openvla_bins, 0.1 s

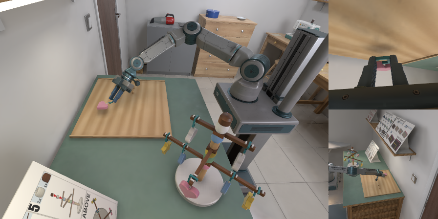R -272 -57 869, -55 84 -1, 75 48 -46, 22. Base. Camera 597, 8 -76 -64

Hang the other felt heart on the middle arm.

147 128 117 138 132 123 0 128 128 128
